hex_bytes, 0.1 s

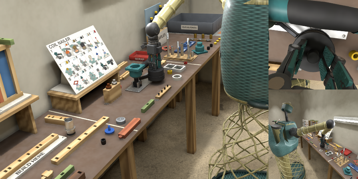R 63 735 1912, 0 100 0, 63 1 78, 40. Base. Camera 845, -4 42 91, 100 9 0

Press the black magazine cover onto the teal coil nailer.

8158147417F881A838A4C800800800
